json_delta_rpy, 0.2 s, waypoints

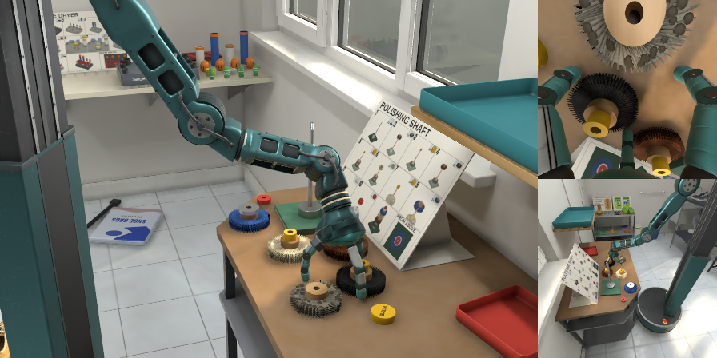R 541 33 21, 7 1 -100, -56 83 -3, 134, tips 0 -75 153, 65 38 153, -65 38 153. Base. Camera 578 -1120 749, -15 90 -40, 99 16 0

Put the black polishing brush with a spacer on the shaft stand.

{"arm": {"position": {"x": -0.1, "y": 0.0, "z": -0.2}, "rotation": {"roll": 0.0, "pitch": 0.0, "yaw": -0.5}, "grip": 0.77, "thumb": {"thumb_x": 0.0, "thumb_y": 12.0, "thumb_z": 0.0}, "index": {"index_x": -10.0, "index_y": -6.0, "index_z": 0.0}, "middle": {"middle_x": 10.0, "middle_y": -6.0, "middle_z": 0.0}}, "base": {"forward": 0.1, "left": 0.0, "turn_left": 0.0}}
